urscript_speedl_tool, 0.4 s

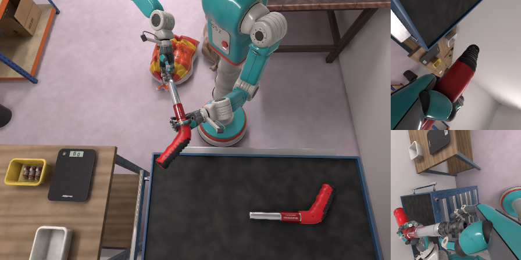R -124 585 397, 31 0 -95, -31 95 -10, 30, tips 10 11 82, 16 51 83, 3 51 82, -7 27 39, -14 26 36. L -89 562 213, -58 -76 -29, 70 -65 29, 0, tips 9 -29 78, 11 -36 79, 2 -35 79, -8 -38 80, -20 -39 71. Camera 1685, -6 94 33, 100 6 0

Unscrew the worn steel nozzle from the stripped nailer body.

speedl(in_tool([-0.002, 0.001, -0.001, -0.03, 0.00, 1.06]), a=5) # right
rq_move(133) # right
set_thumb([0.000, 0.000, 0.000]) # right
set_index([0.000, 0.000, 0.000]) # right
set_middle([0.000, 0.000, 0.000]) # right
set_ring([0.000, -0.002, 0.007]) # right
set_little([0.002, -0.002, 0.004]) # right
speedl(in_tool([0.000, 0.000, 0.000, 0.00, 0.00, 0.00]), a=5) # left
rq_move(255) # left
set_thumb([0.000, 0.000, 0.000]) # left
set_index([0.000, 0.000, 0.000]) # left
set_middle([0.000, 0.000, 0.000]) # left
set_ring([0.000, 0.000, 0.000]) # left
set_little([0.002, -0.001, -0.002]) # left
